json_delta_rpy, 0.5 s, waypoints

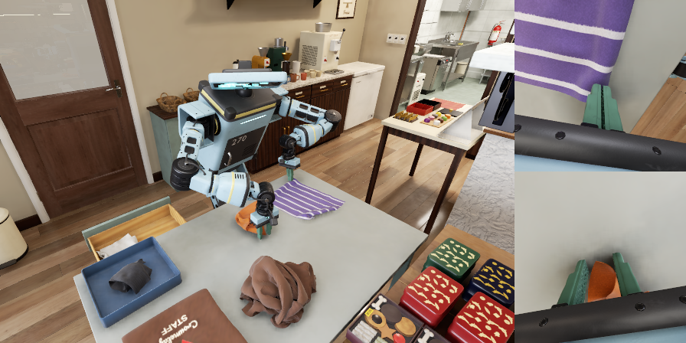R 501 -262 812, -1 1 -100, -14 -99 -1, 35. L 308 138 824, 17 1 -99, -98 -5 -17, 1. Base. Camera 1114 -904 1649, -61 60 -51, 70 72 0

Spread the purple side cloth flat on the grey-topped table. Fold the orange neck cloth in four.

{"right": {"position": {"x": 0.8, "y": -0.5, "z": 0.0}, "grip": 0.24}, "left": {"position": {"x": 0.2, "y": 0.0, "z": 0.2}}, "base": {"forward": 0.1, "left": 0.0, "turn_left": 0.0}}
